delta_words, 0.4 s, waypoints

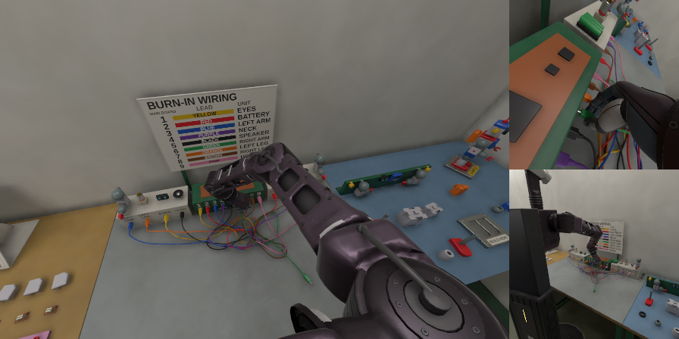R -62 660 421, -18 98 5, 98 17 7, 7, tips 13 30 105, 20 49 106, 5 50 104, -9 36 47, -18 35 43. Base. Head -28 46. Camera 713, 0 72 69, 100 0 0

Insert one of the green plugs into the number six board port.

R left 3 up 1 away 8 tipaway 0 close 7t503512496i498491497m500495498r500499500l501499501 B500500500 E497500
